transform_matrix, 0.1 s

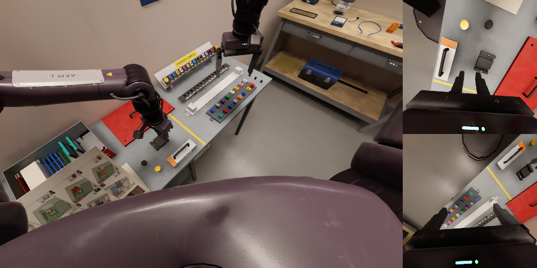R 536 -202 340, 0 0 -100, 0 100 0, 110. L 438 107 132, 0 0 -100, 62 79 0, 26. Base. Camera 122 -11 665, 48 -8 -87, -17 -99 0
right matrix: -1.000 0.000 -0.002 0.536 0.000 1.000 -0.001 -0.202 0.002 -0.001 -1.000 0.340; gripper: 0.110
left matrix: -0.786 0.618 -0.001 0.438 0.618 0.786 0.004 0.107 0.003 0.003 -1.000 0.132; gripper: 0.026
base: 0.000 0.000 0.000

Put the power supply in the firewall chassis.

left matrix: -0.700 0.714 -0.001 0.415 0.714 0.700 0.004 0.061 0.004 0.002 -1.000 0.132
